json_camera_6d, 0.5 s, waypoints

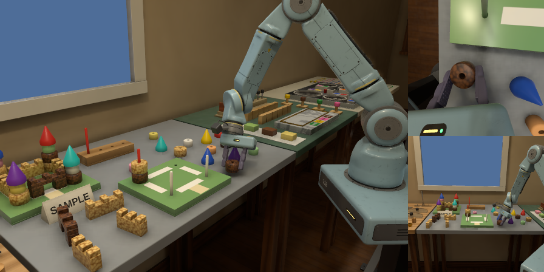R 67 82 1012, -19 97 -16, -92 -13 36, 41. Camera 439, 1 -95 -33
{"arm": {"position": [0.067, 0.082, 1.012], "rotation": [-0.328, -0.216, -0.920, -0.925, -0.126, 0.359], "gripper": 0.041}}

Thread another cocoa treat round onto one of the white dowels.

{"arm": {"position": [0.027, 0.014, 0.958], "rotation": [-0.349, -0.221, -0.911, -0.910, -0.152, 0.386], "gripper": 0.037}}
